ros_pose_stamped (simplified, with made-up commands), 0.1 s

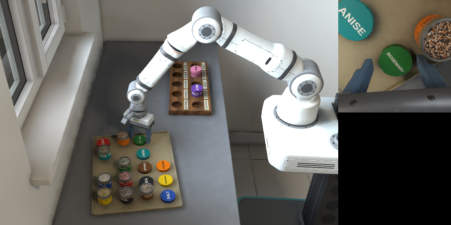R 651 -3 28, -1 -1 -100, 93 -37 0, 66. Base. Camera 449 1318 1196, 5 -79 -62, -100 -7 0
pose: {position: {x: 0.6512, y: -0.0028, z: 0.0283}, orientation: {x: 0.827, y: 0.562, z: -0.005, w: 0.001}}
gripper: {position: 0.0660}
base: {forward: 0.0000, left: 0.0000, turn_left: 0.000}

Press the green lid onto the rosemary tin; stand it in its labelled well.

pose: {position: {x: 0.6509, y: -0.0023, z: 0.0216}, orientation: {x: 0.827, y: 0.562, z: -0.004, w: 0.001}}
base: {forward: 0.0001, left: 0.0000, turn_left: 0.000}
